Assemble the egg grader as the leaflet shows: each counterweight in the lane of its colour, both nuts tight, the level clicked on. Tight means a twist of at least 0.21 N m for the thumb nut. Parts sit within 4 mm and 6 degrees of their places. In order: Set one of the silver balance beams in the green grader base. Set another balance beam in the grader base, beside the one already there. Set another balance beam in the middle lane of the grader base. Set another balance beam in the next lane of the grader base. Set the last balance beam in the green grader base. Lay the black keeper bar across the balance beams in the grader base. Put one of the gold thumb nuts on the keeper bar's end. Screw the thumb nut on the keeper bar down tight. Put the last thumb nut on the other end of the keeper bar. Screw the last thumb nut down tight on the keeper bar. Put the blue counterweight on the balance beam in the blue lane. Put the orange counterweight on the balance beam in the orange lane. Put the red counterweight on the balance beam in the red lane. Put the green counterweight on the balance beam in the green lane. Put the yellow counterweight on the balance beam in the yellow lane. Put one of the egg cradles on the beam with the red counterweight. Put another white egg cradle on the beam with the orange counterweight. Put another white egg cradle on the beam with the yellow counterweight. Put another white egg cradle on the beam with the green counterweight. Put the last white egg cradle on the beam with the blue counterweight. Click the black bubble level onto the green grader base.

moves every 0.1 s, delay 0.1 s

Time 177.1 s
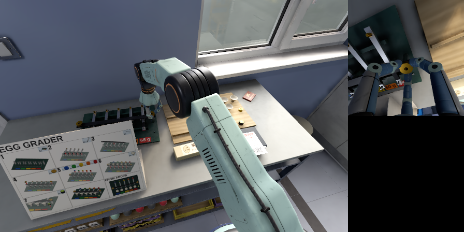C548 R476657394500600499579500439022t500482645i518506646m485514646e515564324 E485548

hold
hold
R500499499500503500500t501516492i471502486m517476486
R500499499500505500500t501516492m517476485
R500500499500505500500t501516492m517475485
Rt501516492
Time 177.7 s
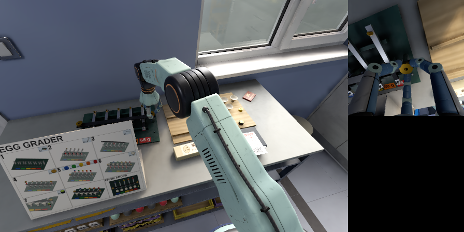C548 R476657394500600499579500439022t500482645i517507645m484513646e515564324 E485548

Rt501516492
hold
Rt501512494i478498489m516482488
R500499499t500504498i493500497m505493497
R500498499t500499500i501501500m499500500
R500498499t500497500i502502500m497501500
R500497499t500496500i503504500m495502500
R500490500500500500500t500494500i504506500m493501500
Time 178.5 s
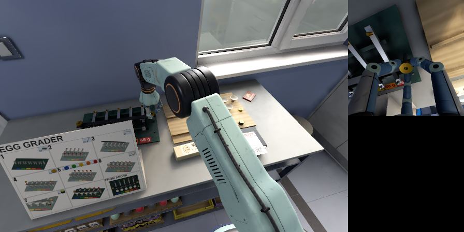C548 R476657394500600499578500437027t500479646i520507646m483514646e515564324 E485548

R501483501500498500500t500497500i501505500m497499500
R506478505501489500500i500502500m499498500
R513479509501477500500m501498500
R521486514501464500500t500501501i499500501
R526496517501454500500m500499500
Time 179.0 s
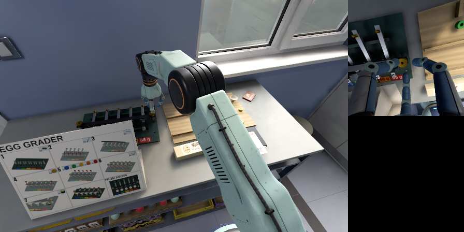C548 R479647397500600501591501458034t500475646i522512646m479513646e518560323 E485548

R529500520502449499500
R529500520503447499500
R529500520502447498500
R529500520502448498500
R529500521502447498500
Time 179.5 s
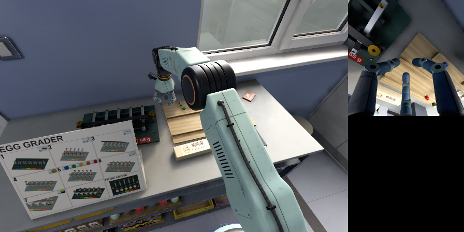C548 R495647408500600504587498550033t500476647i521512647m479512646e525561327 E485548

R529500520503448497500
R529500519503448497500
R529500520503447496500
R529500520503447496500
R529501520502448495500
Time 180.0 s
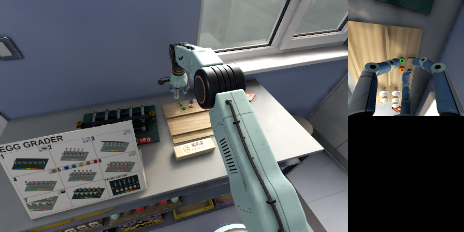C548 R511647419499600509507491599033t500476647i521512647m479512646e533565331 E485548

R529500520503448495500
R528501520503449495500
R529504519503449494500
R526512518503452494500
R518523513502466496500
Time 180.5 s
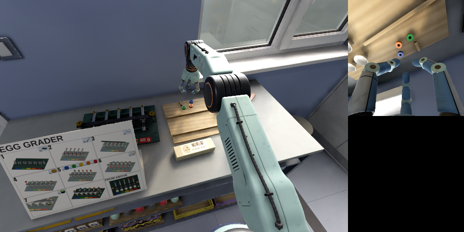C548 R526648430498599512421491561033t500476647i521512647m479512646e541575336 E485548

R511533507500481497500
R504530503500492499500
R501521501
R500509501
R500504500
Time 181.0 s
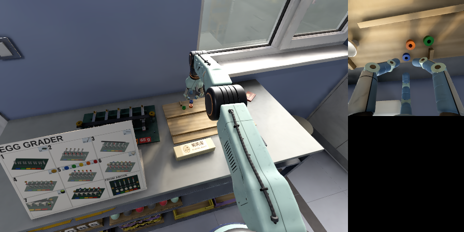C548 R530661433498599513408493539033t500476647i521512647m479512646e544587340 E485548

hold
hold
R499508500500500499500
R499517499
R499520499
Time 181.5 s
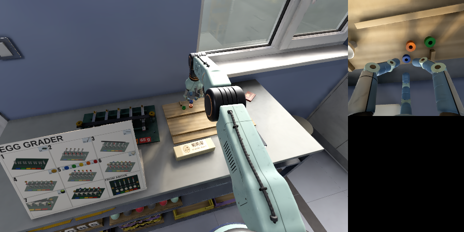C548 R530664433499599513408494539033t500476647i521512647m479512646e543588340 E485548

R499515500t500505500i495497500m504498500
R500510500
R500505500t500505500i495497500m504498500
Rt500505500i495497500m504497500
R501503501m504497500
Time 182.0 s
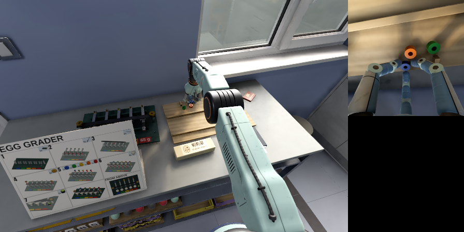C548 R530670433499599513408494539024t500481647i518510647m482511646e543591340 E485548

Rt500503499i496497498m503498499
R501504501t500508496i488493494m509495495
Rt500512493i482490490m514492491
Rt500512494m515490491
Rt500513494i484491491m516489491
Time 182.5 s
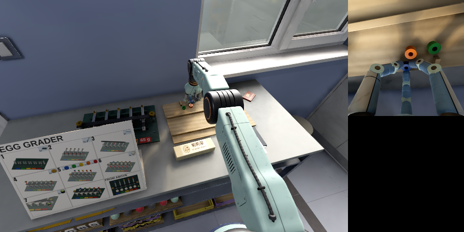C548 R530670433499599513408494539015t500486645i514508645m486509645e543592340 E485548

Rm516489491
R501501501i483492491
R500496500
R500491500
R501493500
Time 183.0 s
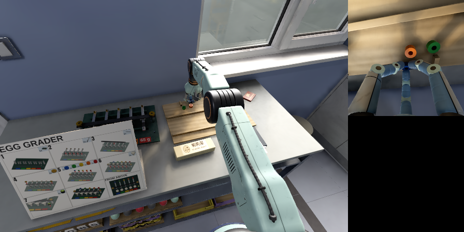C548 R530669432499599513408494539010t500488645i511508645m487507645e543591340 E485548

Rt500504498i495495497m508495496
Rt500503498i497496498m506496496
Rt500502499i499496499m505497497
Rt500502499i499497499m504498497
R505500499
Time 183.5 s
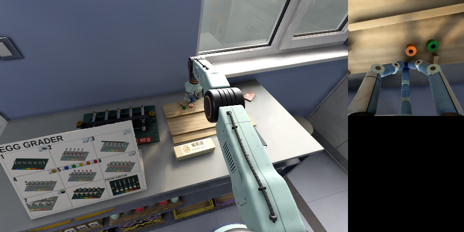C548 R530668432499599513408494539012t500487645i512507645m487506645e543590340 E485548

R511500498
R515500498i497497498
R517500497t500504498i496497498m506497497
R517500497t500505498i495496498m507496497
R516500497
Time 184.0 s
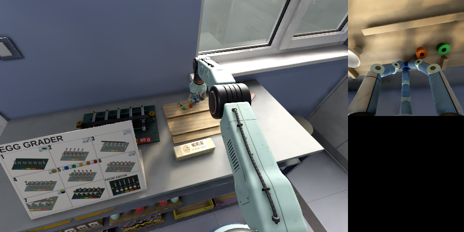C548 R537668431499599513408494539012t500487645i512507645m487507645e546586340 E485548

R515501497
R513500498
R507499499t500503499i497498499m505496497
Ri498498499m504497498
Rt500502499i499499499m503498498
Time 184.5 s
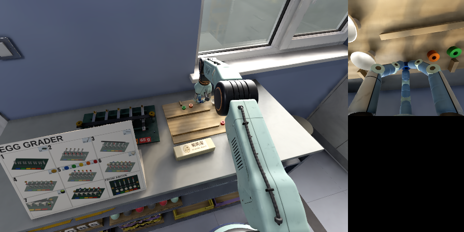C548 R543668430499599513408494539012t500487645i512507646m487507645e549582339 E485548

hold
R500501500t500501500i501500500m502499499
R500503500
R500504500t500502499i499499499m503497498
R500505500
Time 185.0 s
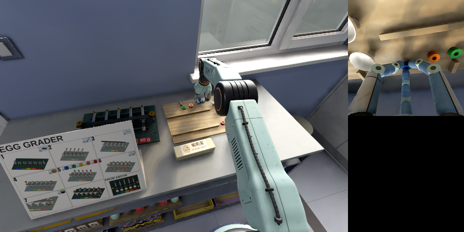C548 R543669430499599513408494539013t500486646i514507646m487507645e549582339 E485548

R500505500i498499500
R500500500t500504499i497499500m504497498
Rt500505498i495498498m506496497
R500500500
hold
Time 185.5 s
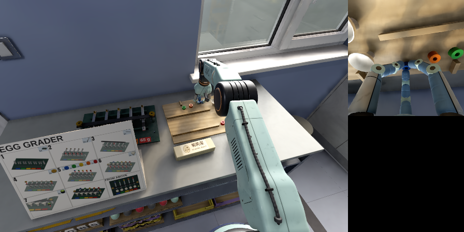C548 R543669431499599513408494539012t500487646i513507646m487507645e550583339 E485548

hold
hold
Rt500503499i497498499m505496498
Rt500501499i499499499m502499499
Rt500499500i501501500m499501500
Rt500497500i503502500m497502500
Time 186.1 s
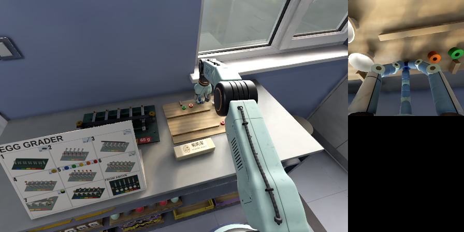C548 R543669430499599513408494539012t500487646i513507646m487507646e549582339 E485548

Rt500495500i505503500m495503500
Rt500490501i507504501m492505501
Rm495503501
Rm497502501
hold
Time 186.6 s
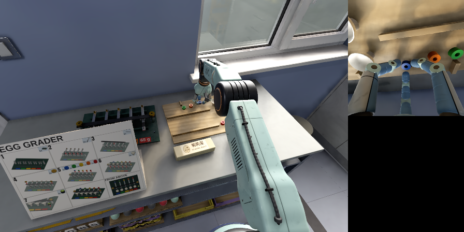C548 R543669430499599513408494539029t500478646i519511646m480511646e550583339 E485548

Ri501501500
Ri501501500
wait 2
R500501501498500500500
R500501502497500500500
R500502502497500499500
R500502501497500499500
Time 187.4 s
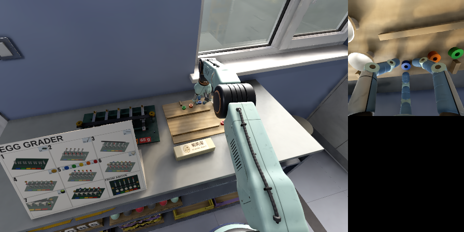C548 R543669431499599510408495539032t500476647i521512646m479511646e550587340 E485548

R500504500
R500504500499500500500
hold
hold
Rt500505500i497498500m504498500
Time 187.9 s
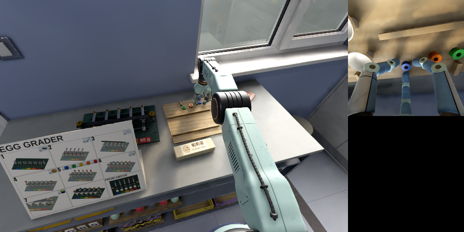C548 R543670431500600507408497539032t500476646i521512646m479511646e549594341 E485548

hold
R500503501i496498500m504498500
R499503501t500506499i496498500m504498500
Rt500506499i496498500m504498500
Rt500506500i496498500
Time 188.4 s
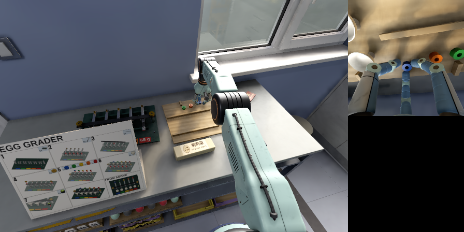C548 R543670431500600507408497539024t500479647i517510646m483509647e549594341 E485548

Rt500504498i495497497m506497497
Rt500508495i488494493m513493492
Rt500512493i484491490m517490489
hold
Ri485493492
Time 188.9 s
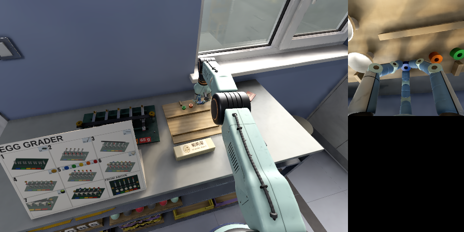C548 R543670431500600507408497539016t500484645i515507645m486507645e549594341 E485548

hold
hold
R500495500
R500490500
R500492501t500507497i490496496m511495495
R500497500
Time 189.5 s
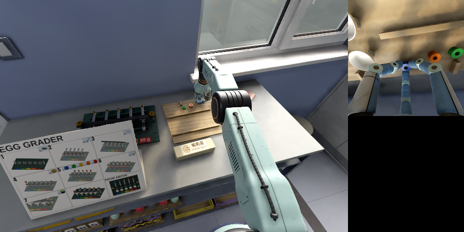C548 R543668431500600507408497539016t500484645i514507645m486507645e549592341 E485548

hold
Rm511494494
R500499500
R500491500
R500481500
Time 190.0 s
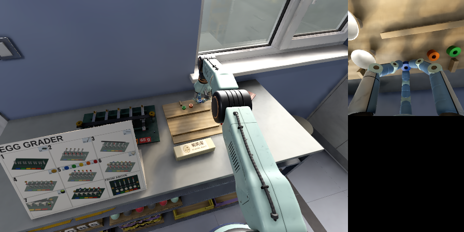C548 R543667431500600507408497539016t500484645i515507645m486508646e549592341 E485548

R500468500
R497461500500499500500
R482462501501497500500
R464471501503495501500
R448484502505492501500
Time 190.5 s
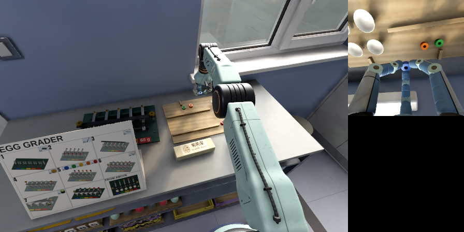C548 R540651431499600508407496537016t500484645i515507645m486508646e548585340 E485548

R441494502505491501500
R445500502505492501500
R455501502504493501500
R467500501503495501500i488495494m511493493
R477501501502497500500i489496495m510493494
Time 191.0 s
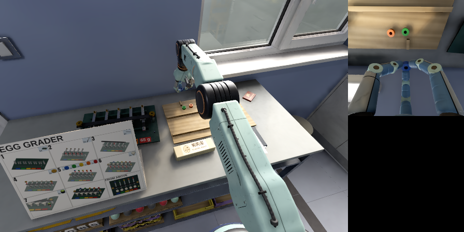C548 R512647432496599517403492523016t500484645i515507645m486508646e535583337 E485548

R488500501502498500500
Ri490496495
Rt500508496i489495494m512494494
Rt500507497i490495495m511494495
hold
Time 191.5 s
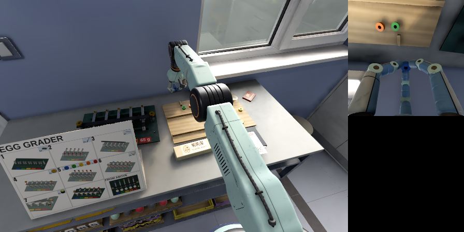C548 R506647432495598519402492519016t500484645i514508645m486507645e532585337 E485548

Ri491495495m511494494 B500502500
B500504500
B500507500
B500510500
B500513500
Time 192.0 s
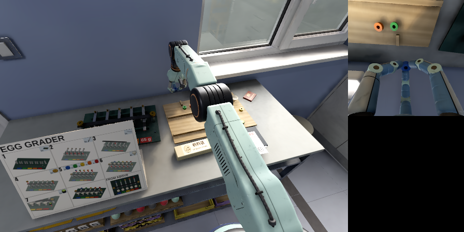C548 R506647432495598519402492519016t500484645i514507645m486507646e532584337 E485548

B500516500
B500519500
B500522500
B499524500
B499526500
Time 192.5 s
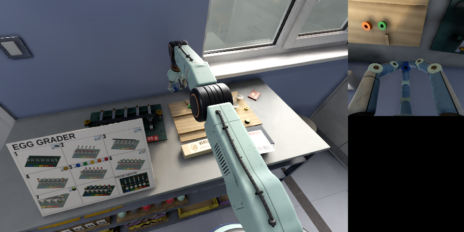C548 R506647432495598519402492519016t500483645i514507645m486507646e532584337 E485548

B500528500
B500530500
B500532500
B500534500
B500535500
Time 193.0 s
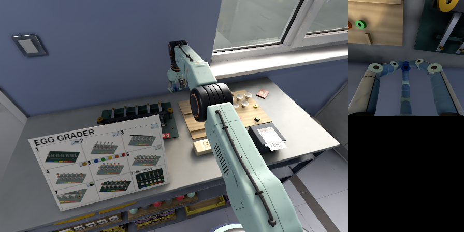C548 R506647432495598519402492519016t500483645i514507645m486507646e532584337 E485548

B499537500
B499538500
B500538499
B500539499
B500539500
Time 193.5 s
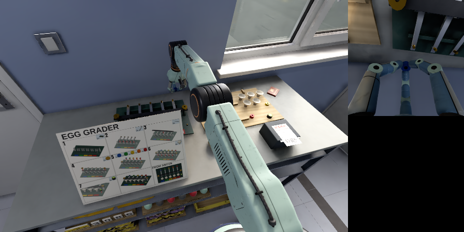C548 R506647433495598519402492519016t500483645i514507645m486507646e532584337 E485548

B499540500
B499540500
B500539500
B500539500
B500538500
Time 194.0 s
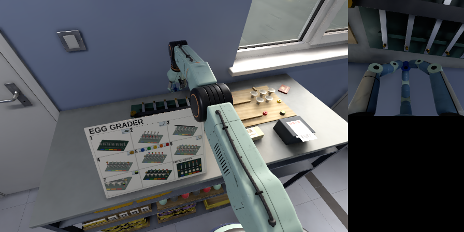C548 R506647433495598519402492519016t500483645i514507645m486507646e532584337 E485548

B499537500
B499536500
B500535500
B500533500
B500531500
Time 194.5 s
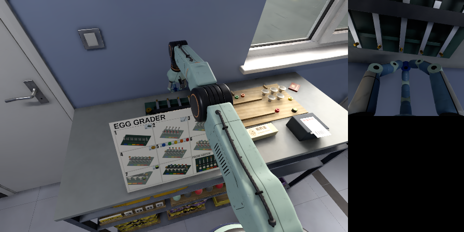C548 R506647433495598519402492519016t500483645i514507645m486507646e532584337 E485548

B500529500
B500527500
B499525500
B499522500
B500520500
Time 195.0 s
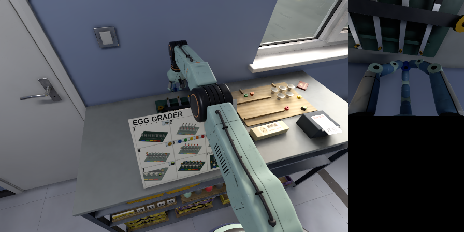C548 R506647432495598519402492519016t500483645i514507645m486507646e532584337 E485548

B500517500
B500514500
B500512500
B500509500
B500506500
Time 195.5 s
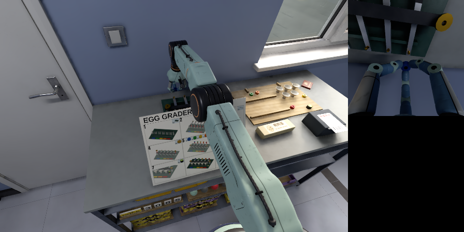C548 R506647432495598519402492519016t500483645i514507645m486507646e532584337 E485548

Rt499508496m511495494
hold
hold
hold
hold
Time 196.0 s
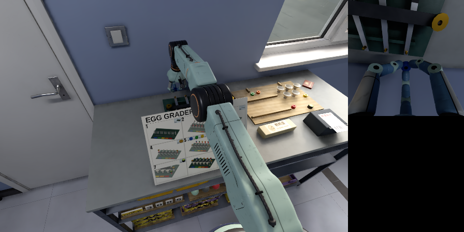C548 R506647432495598519402492519016t500484645i514507645m486507645e532584337 E485548

R500505500
R500511500
R501516499
R500518499
R500516500
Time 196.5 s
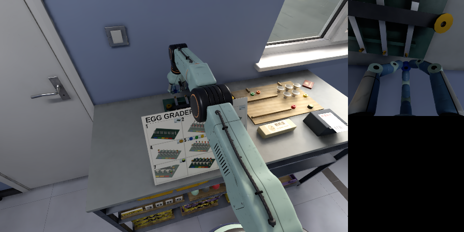C548 R506651432495598519402492519016t500484645i514507645m486507645e532584337 E485548

R500513500
R501507500
hold
R500499500
hold
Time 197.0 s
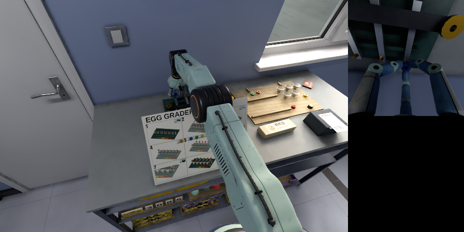C548 R506657432495598519402492519016t500484645i514507645m486507645e532586337 E485548

hold
R499502500
R499505501
R499506501
R499505501
R498505500
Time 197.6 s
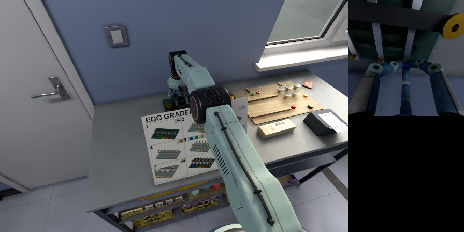C548 R506658432495598519402492520016t500484645i514507645m486507645e532587337 E485548

R498506499
hold
R499501500
hold
hold
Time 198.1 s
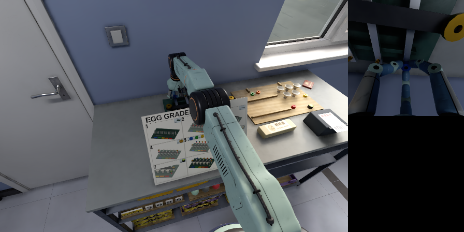C548 R505660432495598519402492520016t500484645i514507645m486507645e531589337 E485548

hold
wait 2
Rt500504499i495497498m505497498
R500499500t500499500i499500500m501500500
R500498500t500498500i502501500m498501500
R500497500
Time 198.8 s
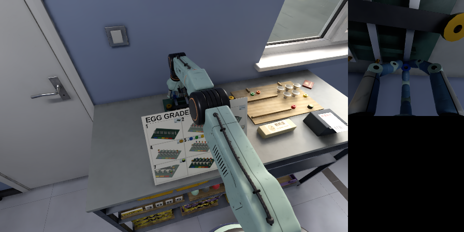C548 R505660432495598519402492519018t500483646i515507646m485508646e531589337 E485548

R500492500
R500486500
R500479500t500499500i501501500m498501500
R500475500500501501500t500498501i502502501m498502501
R500477500t500497501m498502501
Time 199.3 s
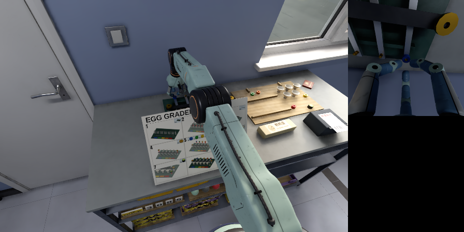C548 R505653432495598519402491520022t500481645i517508645m483509646e531586337 E485548

R501484500500500500500i502502501m498502501
R500492500
hold
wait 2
B500499500
B500496500
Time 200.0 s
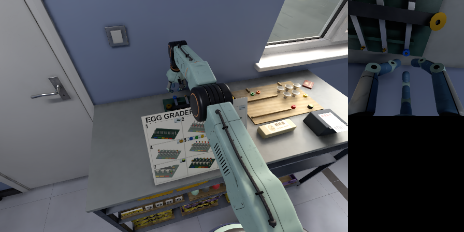C548 R505647432495598519402491520027t500479646i519510646m481511647e532584337 E485548

B500492500
B500488500
B500484500
B500480500
B500477500
